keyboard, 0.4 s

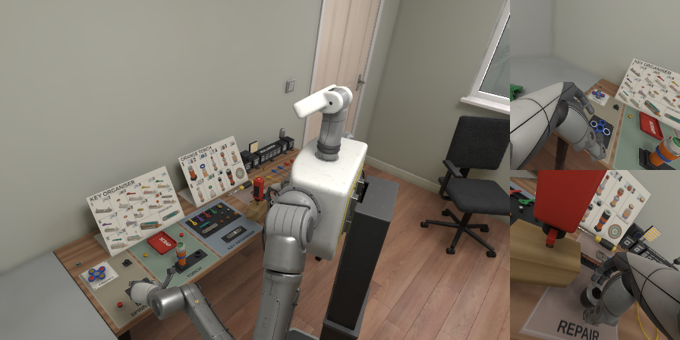R 154 1123 1455, 0 100 0, -60 0 80, 57, tips 13 15 134, 25 87 135, 7 87 135, -11 44 71. L -320 1001 814, 1 65 76, 100 0 -1, 24, tips 15 -23 122, 17 -79 124, 7 -47 80, -11 -43 71. Base. Camera 1152, 3 53 85, 100 -5 0

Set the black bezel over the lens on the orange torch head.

R> x14 thumb 2 6 0 index 0 -7 0 middle 0 -7 0 L> x1
